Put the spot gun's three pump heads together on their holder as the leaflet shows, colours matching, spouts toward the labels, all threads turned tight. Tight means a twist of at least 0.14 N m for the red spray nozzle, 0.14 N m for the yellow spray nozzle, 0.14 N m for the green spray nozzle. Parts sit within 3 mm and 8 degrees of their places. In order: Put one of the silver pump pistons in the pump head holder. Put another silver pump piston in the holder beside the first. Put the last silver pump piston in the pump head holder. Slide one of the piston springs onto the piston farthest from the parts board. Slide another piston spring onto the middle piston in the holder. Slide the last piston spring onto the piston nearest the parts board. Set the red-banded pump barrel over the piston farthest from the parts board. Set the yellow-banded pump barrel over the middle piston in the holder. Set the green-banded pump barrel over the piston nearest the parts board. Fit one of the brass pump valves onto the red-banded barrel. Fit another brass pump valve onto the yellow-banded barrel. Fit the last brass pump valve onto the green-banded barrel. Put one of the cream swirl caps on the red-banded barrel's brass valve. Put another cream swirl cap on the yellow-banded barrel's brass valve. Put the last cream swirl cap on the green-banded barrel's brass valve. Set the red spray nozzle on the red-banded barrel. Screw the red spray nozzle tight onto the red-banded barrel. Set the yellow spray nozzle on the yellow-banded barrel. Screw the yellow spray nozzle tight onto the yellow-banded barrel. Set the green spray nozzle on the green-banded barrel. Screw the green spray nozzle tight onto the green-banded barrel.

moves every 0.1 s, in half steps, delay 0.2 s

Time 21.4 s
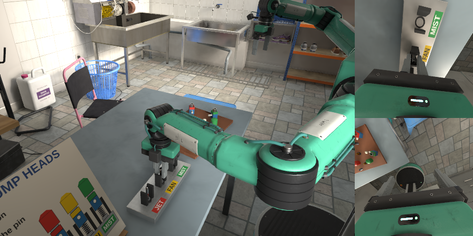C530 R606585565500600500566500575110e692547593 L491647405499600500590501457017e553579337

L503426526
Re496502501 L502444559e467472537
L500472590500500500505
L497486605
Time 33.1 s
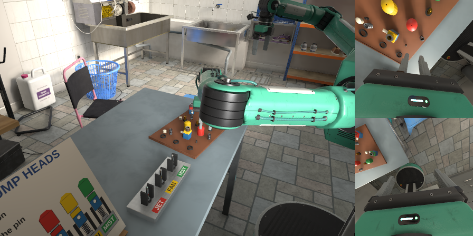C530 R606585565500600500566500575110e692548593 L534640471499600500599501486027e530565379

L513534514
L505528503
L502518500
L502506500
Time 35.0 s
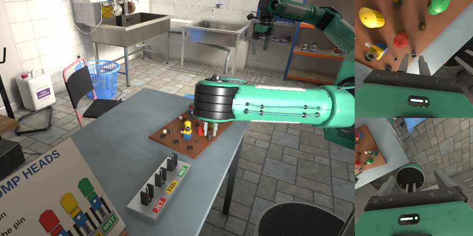C530 R606585565500600500566500575110e692548593 L539654478499600500600501491027e527569391

hold
L502500498
L502498500500500500483
hold
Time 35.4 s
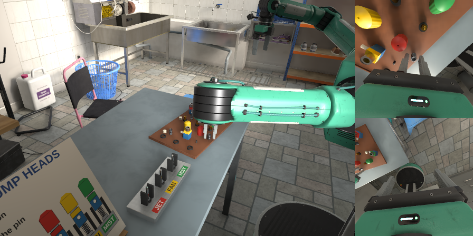C530 R606585565500600500566500575110e692548593 L539657478499600500600501491027e527571392

hold
hold
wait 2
L502484498
L496466493
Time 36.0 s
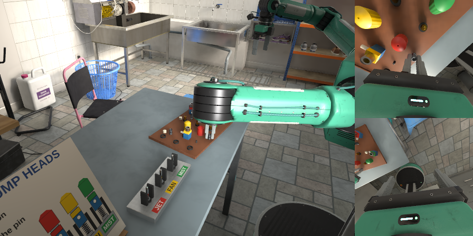C530 R606585565500600500566500575110e692548593 L539657478499600500600501491014e527571392

L483456469500504500500e508480462
L466456444500506500500e515482434
L456464425500508500500e520498420
L450472418500510500500e525504415
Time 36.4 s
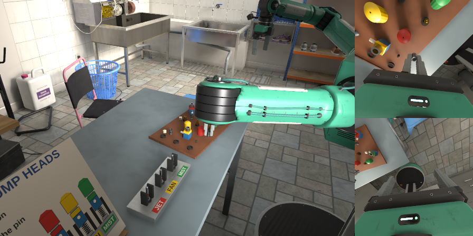C530 R606585566500600500566500575110e692548593 L536650473499600500599501489014e528568387

L448478417500510502500e530508416
L448478415500508502500e534512417
L448476415500508500500e536512425
L448478417498510500500e534514436
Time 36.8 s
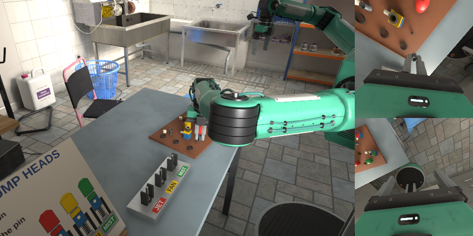C530 R606585565500600500566500575110e692547594 L525644455499600500598501482014e534568367

L448478417498510502500e536516437
L448476417500510502500e537512443
L448476417500510500500e535516450
L448476417498508500500
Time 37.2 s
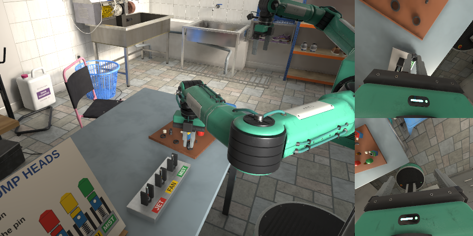C530 R606585565500600500566500575110e692547594 L513639436499600500597501475014e542572351

L448478417498508502500
L448476417500510502500
L450476416500510502500
L448476419498508502500
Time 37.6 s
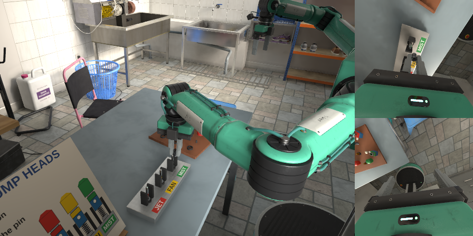C530 R606585565500600500566500575110e692547594 L501635417499600500595501468014e550576340

L448476417498508500500
L448478419500510500500
L454488424500510502500
L462502434498508502500
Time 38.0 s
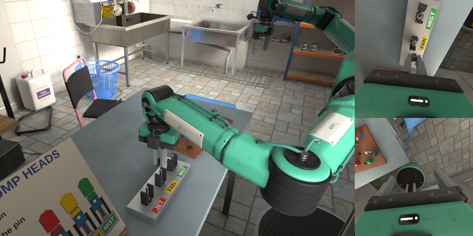C530 R606585565500600500566500575110e692548594 L488630396500600501592501460014e556579333

L475520460
L488532482
L497530495
L502518500
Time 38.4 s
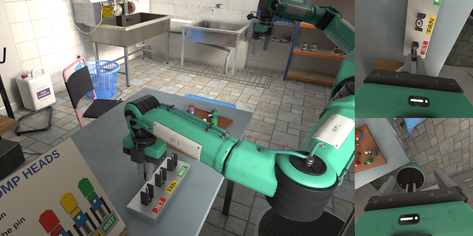C530 R606585565500600500566500575110e692548594 L482633386499600500590501457014e558580332

L504508501
hold
hold
hold
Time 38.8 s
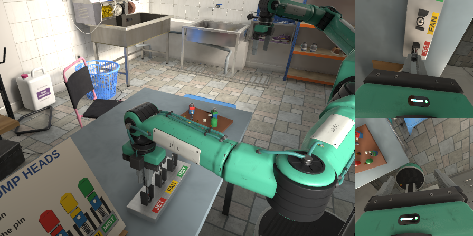C530 R606585565500600500566500575110e692548594 L482637386499600500590501457014e558580332

hold
hold
L504496501
hold
L502496502
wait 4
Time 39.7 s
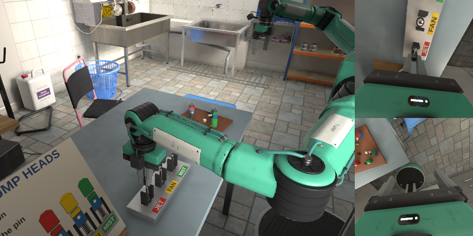C530 R606585565500600500566500575110e692548594 L482637386499600500590501457014e558580332

hold
L505502497
L509506494
L507508496
L504510499
L504516499
L504522499
